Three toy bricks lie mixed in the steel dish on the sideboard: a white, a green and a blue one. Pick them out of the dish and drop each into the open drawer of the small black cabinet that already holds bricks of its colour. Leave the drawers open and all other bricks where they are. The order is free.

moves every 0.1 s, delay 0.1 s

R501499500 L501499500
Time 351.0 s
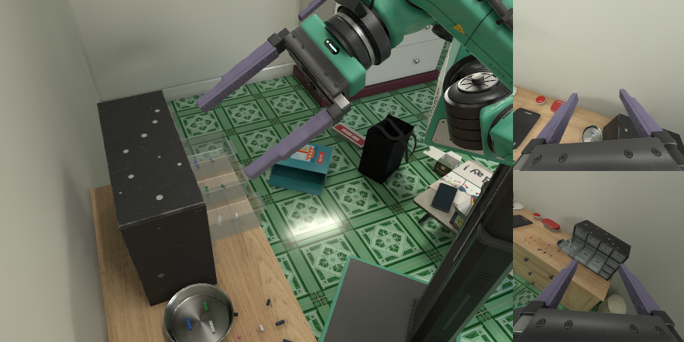C545 R531606465425539447435471570080e633624511 L490569327420548464445465576080e590570310

R501502500 L501501500
R501509500e500509500 L501508500e500509500
R501516500e500518500 L502516500e500518500
R501522500e501522499 L502522500e501522500
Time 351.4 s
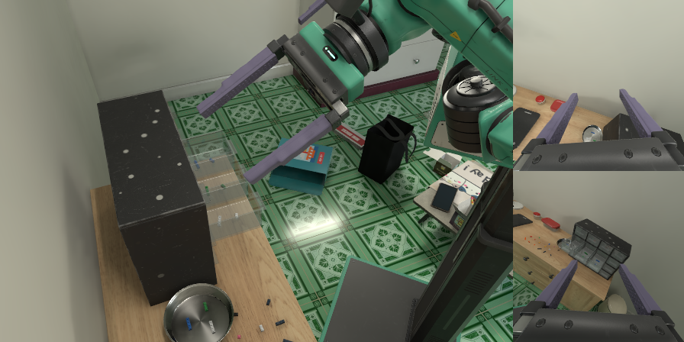C545 R531611465425539447435471570080e633628511 L490574327420548464445465576080e590574310

R501524500e503523498 L501524500e502522500
R502522500e501522499 L501522499e501521500
R502520500e500521500 L502521499e500521500
R501519499e500520500 L502520500e500521500
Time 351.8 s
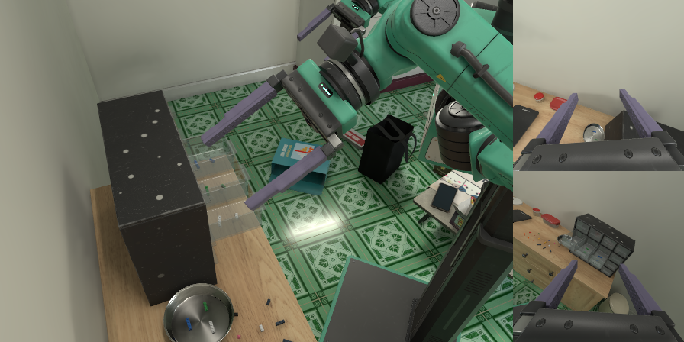C545 R531621465425539447435471570080e634638511 L490584327420548464445465576080e591584310

R501517499e499518501 L501517500e499519500
R501512500e497515503 L501512500e498517501
hold
hold
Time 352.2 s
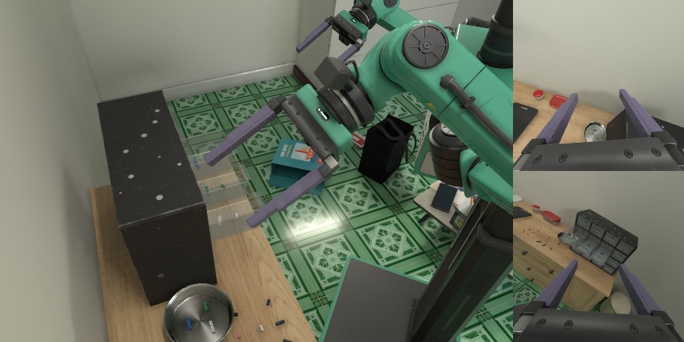C545 R531626465425539447435471570080e633644512 L490590327420548464445465576080e590591310

hold
hold
hold
L499507501499501499500
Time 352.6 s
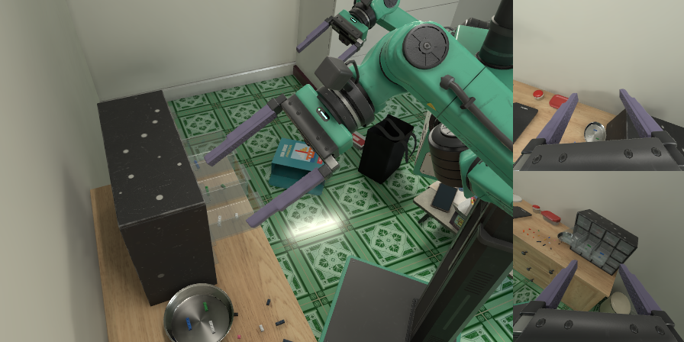C545 R531626465425539447435471570080e633644511 L490590327420548464445465576080e590590310

L496517503498502498500
L493531506497504497500
L491543508496505495500
L492549509495506494500
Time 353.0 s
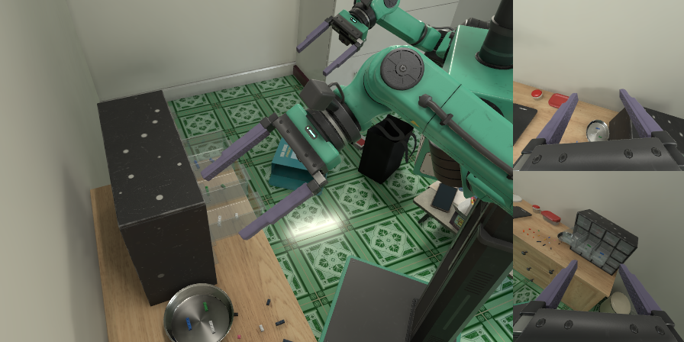C545 R531626465425539447435471570080e633644511 L486605330421551466448473581080e590592309

L493551510495506494500
L495551510495506494500
L498551511495506494500
L500551512495506495500
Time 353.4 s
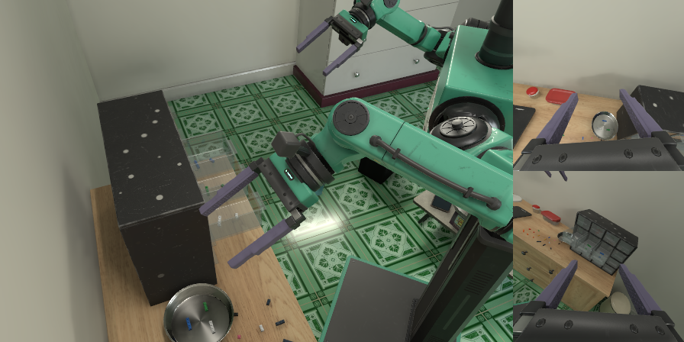C545 R531626465425539447435471570080e633644511 L484625334422555469453482586080e587592309

L502551512495506495500
L505550512495505494500
L506550513495505494500
L508549513496505495500
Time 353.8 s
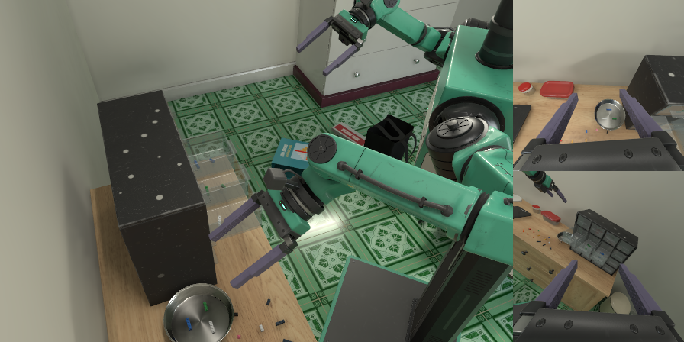C545 R531626465425539447435471570080e633644511 L485648339424558471459493591080e579592309

L509546512496505495500
L508534509497504496500
L506521506498502498500
L504510503
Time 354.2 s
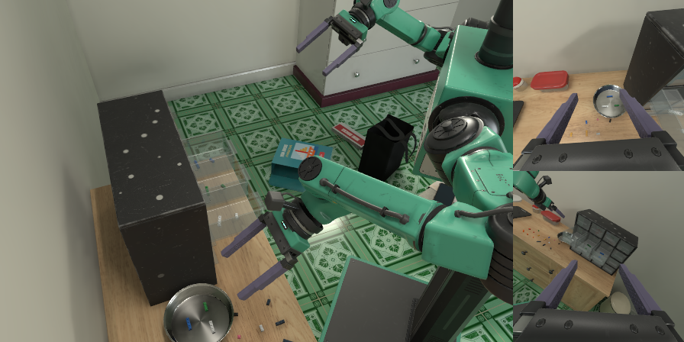C545 R531626465425539447435471570080e633644511 L487664344426561472464499593080e571595309

hold
hold
hold
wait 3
L502498500
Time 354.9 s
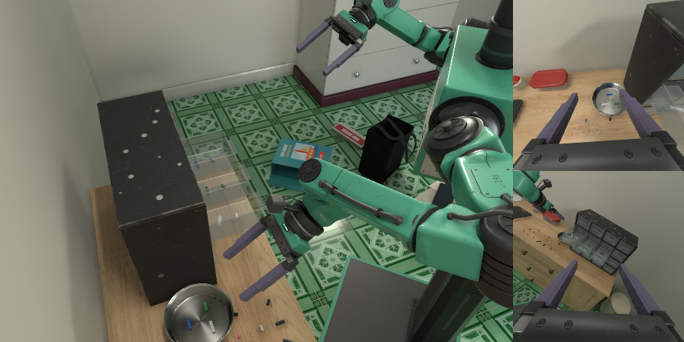C545 R531626465425539447435471570080e633644511 L488665344426561472464500593080e570596309

hold
hold
hold
L499506499501500498500
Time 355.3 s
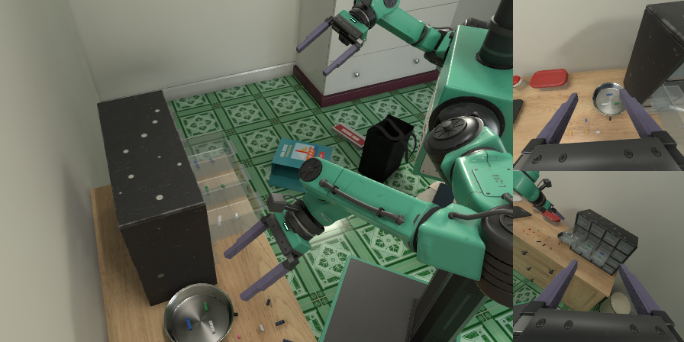C545 R531626465425539447435471570080e633644511 L488665344426561472464500593080e571595309

L496515499501501496490
L493525500502501494500
L490533499503501492487
L489537499503501491500
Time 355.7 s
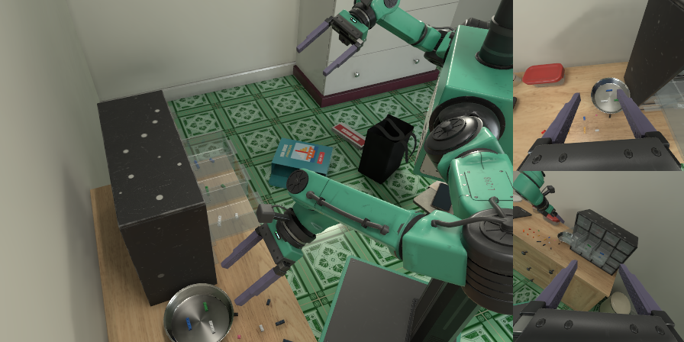C545 R531627465425539447435471570080e633644511 L484678343433570475465500594063e565599309

L490537499503501491492
L490538499504501491500
L490537500504501492490
L490536500503501492500
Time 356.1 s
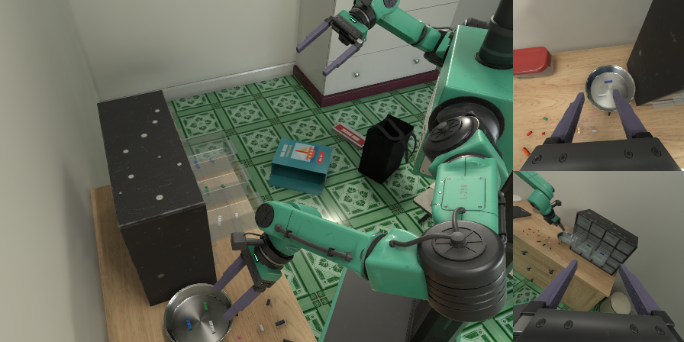C545 R531626465425539447435471570080e633644511 L479695343443579480467500594045e556607311

L490535499503501492500
L493527500503500494500
L496517500502500496500
L499507500
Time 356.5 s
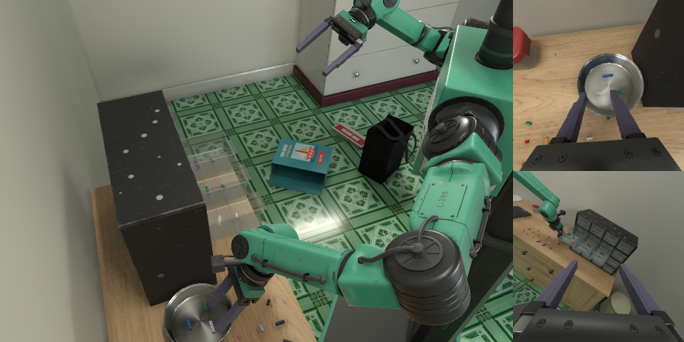C545 R531627465425539447435471570080e633644511 L475705343450585482467500594045e551614314

hold
L501498500500500500500
hold
hold
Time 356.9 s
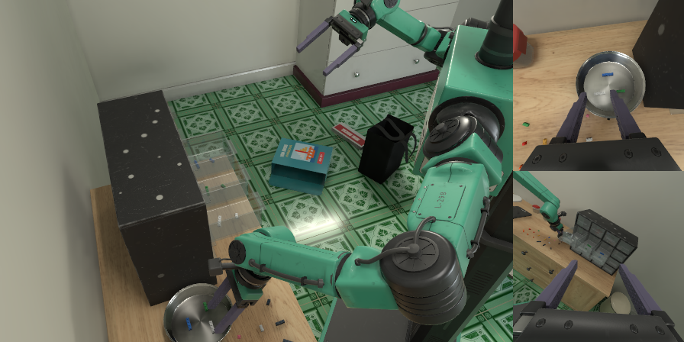C545 R531626465425539447435471570080e633644511 L475706343450585482467500594045e550614314

L498506500499500502491
L495513499499500503500
L494517498
L495517498500499501500
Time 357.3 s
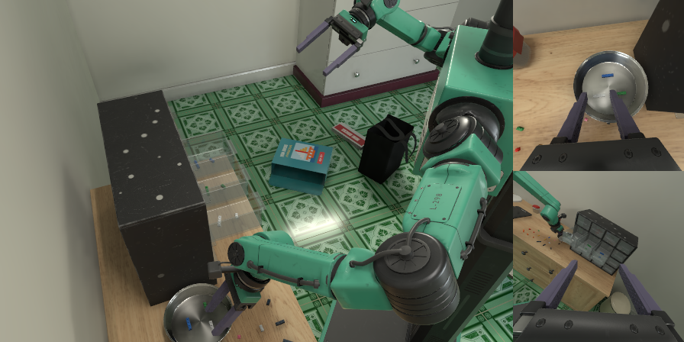C545 R531626465425539447435471570080e633644511 L473712342448583482467500594036e548618315

L497512498
L499507499
L501503500
hold
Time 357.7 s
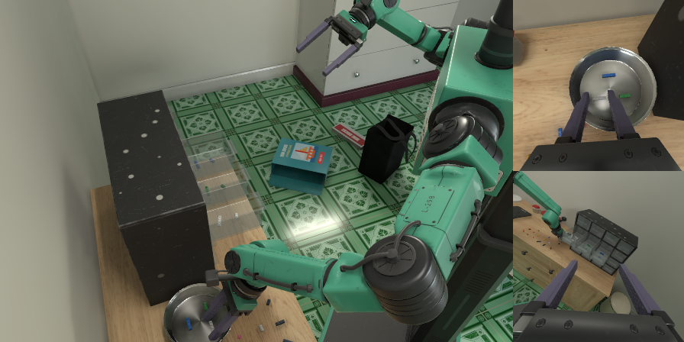C545 R531626465425539447435471570080e633644511 L472715342448583481466500594036e547620316

hold
L501501500500500500465
hold
hold
L501501500500500500500
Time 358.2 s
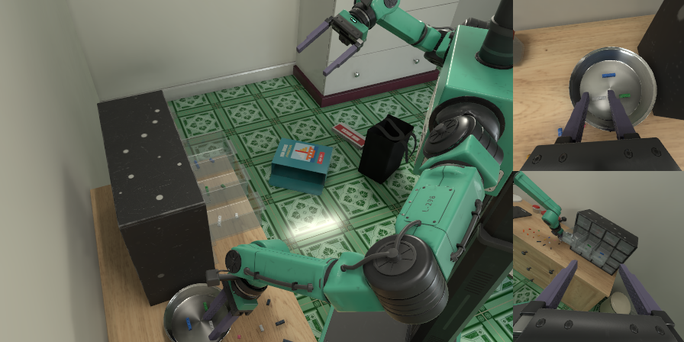C545 R531626465425539447435471570080e633644511 L472714342447583481466500594028e547620316

L501500500
L502496500
L503489500
L504479502500500501500
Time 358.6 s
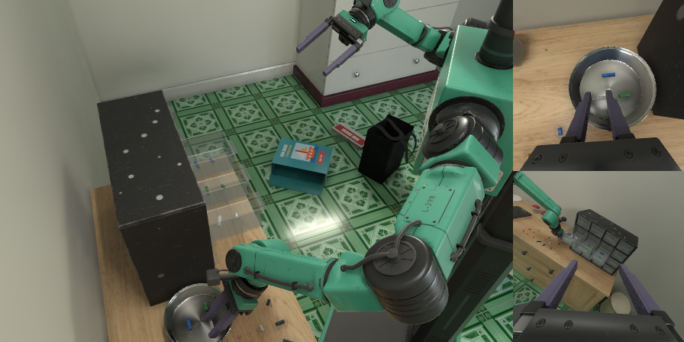C545 R531627465425539447435471570080e633644511 L472714342447583481466500594028e548619316

L506471504499500502500
L507468507498500504500
L507469509498500506500
L506477507498499505500
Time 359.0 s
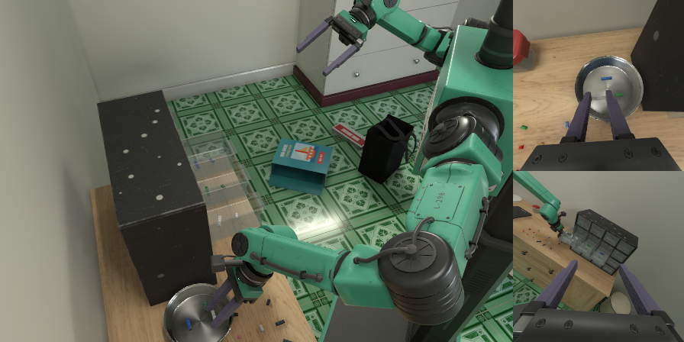C545 R531626465425539447435471570080e633644511 L475700345442579480466500594028e551613313

L504486504498499503500
L501493502499500502500
L501497500500500501500
L501499499
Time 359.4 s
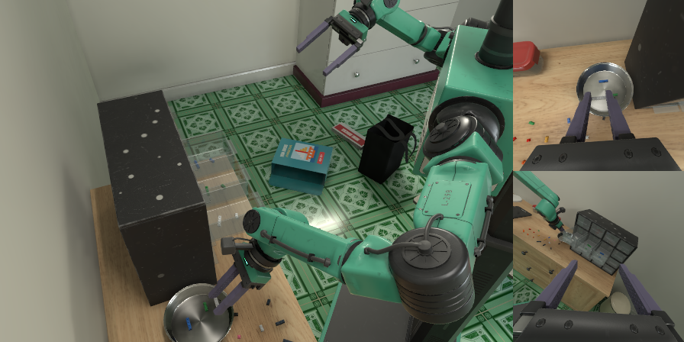C545 R531627465425539447435471570080e633644511 L476696346440577478466500594028e552612313

hold
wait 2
L501500501
hold
hold
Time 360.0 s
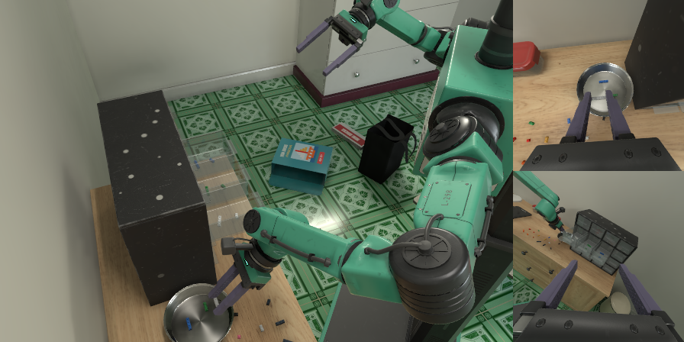C545 R531626465425539447435471570080e633644511 L476696346440577478466500594028e552612313

hold
L504492503500500501500
L508484507499501502500
L514472513499501503500
